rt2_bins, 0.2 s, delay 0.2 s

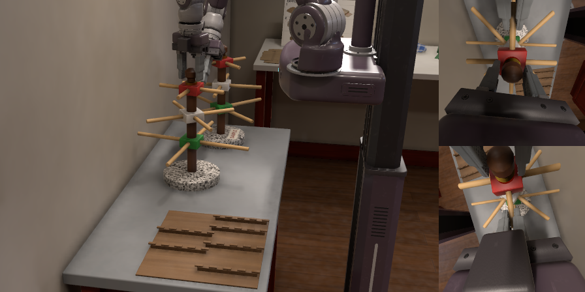R 397 -105 298, 8 57 -82, 99 -14 0, 11. L 410 -23 331, 0 0 -100, -95 31 0, 46. Base. Camera 70 1538 763, 15 -91 -38, -99 -17 1

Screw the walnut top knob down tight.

0 128 128 128 128 128 128 255 128 128 128 128 128 216 129 128 128 128
